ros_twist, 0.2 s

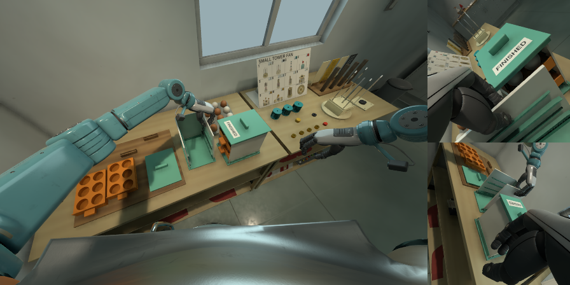R 341 -353 253, 3 2 -100, 51 86 3, 25, tips 15 27 125, 21 67 125, 5 67 125. L 553 5 195, 0 -3 -100, -30 95 -3, 1, tips 15 -39 124, 21 -54 125, 4 -54 125. Base. Head -3 55. Camera 110 -4 675, 57 -3 -82, -5 -100 0

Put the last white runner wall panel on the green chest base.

right_twist: {linear: {x: 0.000, y: 0.000, z: 0.000}, angular: {x: 0.00, y: 0.00, z: 0.00}}
right_gripper: {position: 0.026}
right_thumb: {thumb_x: 0.000, thumb_y: 0.000, thumb_z: 0.000}
right_index: {index_x: 0.000, index_y: 0.000, index_z: 0.000}
right_middle: {middle_x: 0.000, middle_y: 0.000, middle_z: 0.000}
left_twist: {linear: {x: 0.000, y: 0.000, z: -0.022}, angular: {x: 0.00, y: 0.00, z: 0.00}}
left_gripper: {position: 0.000}
left_thumb: {thumb_x: 0.000, thumb_y: 0.000, thumb_z: 0.000}
left_index: {index_x: 0.000, index_y: 0.000, index_z: 0.000}
left_middle: {middle_x: 0.000, middle_y: 0.000, middle_z: 0.000}
cmd_vel: {linear: {x: 0.000, y: 0.000}, angular: {z: 0.00}}
head: {pan: 0.00, tilt: 0.00}
